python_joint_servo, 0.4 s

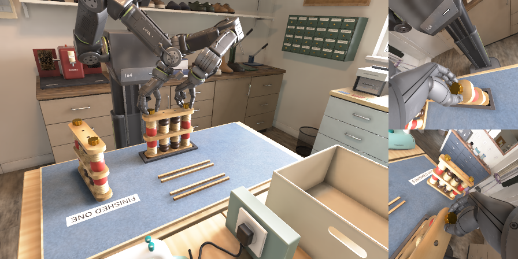R joints 135 -1 -136 106 125 -77 162, 429 -73 212, 0 7 -100, 0 -100 -7, 25, tips 12 21 104, 20 57 106, 5 58 106, -8 36 47, -18 35 43. L joints 114 28 -120 96 145 -74 -101, 428 74 210, 6 3 -100, 86 51 7, 25, tips 13 -20 105, 20 -58 105, 6 -57 105, -8 -34 48, -18 -34 43. Torso joints 798. Base. Camera 1161 -347 526, -75 48 -45, 51 86 5
right.servo_j([2.362, -0.013, -2.380, 1.848, 2.180, -1.351, 2.834])
right.gripper.move(0.025)
right.move_thumb(0.012, 0.021, 0.104)
right.move_index(0.020, 0.057, 0.106)
right.move_middle(0.005, 0.058, 0.106)
right.move_ring(-0.008, 0.036, 0.047)
right.move_little(-0.018, 0.035, 0.043)
left.servo_j([1.993, 0.483, -2.095, 1.669, 2.529, -1.296, -1.764])
left.gripper.move(0.025)
left.move_thumb(0.013, -0.020, 0.105)
left.move_index(0.020, -0.058, 0.105)
left.move_middle(0.006, -0.057, 0.105)
left.move_ring(-0.008, -0.034, 0.048)
left.move_little(-0.018, -0.034, 0.043)
torso.move(0.798)
base.move(0.000, 0.000, 0.000)

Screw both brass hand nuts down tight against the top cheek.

right.servo_j([2.400, 0.187, -2.317, 2.171, 1.600, -1.141, 2.379])
right.gripper.move(0.036)
right.move_thumb(0.012, 0.016, 0.104)
right.move_index(0.020, 0.063, 0.106)
right.move_middle(0.005, 0.064, 0.106)
right.move_ring(-0.008, 0.034, 0.052)
right.move_little(-0.018, 0.033, 0.047)
left.servo_j([2.103, 0.689, -2.175, 1.971, 2.303, -0.758, -0.831])
left.gripper.move(0.037)
left.move_thumb(0.013, -0.015, 0.104)
left.move_index(0.020, -0.063, 0.105)
left.move_middle(0.006, -0.063, 0.105)
left.move_ring(-0.008, -0.034, 0.052)
left.move_little(-0.018, -0.033, 0.047)
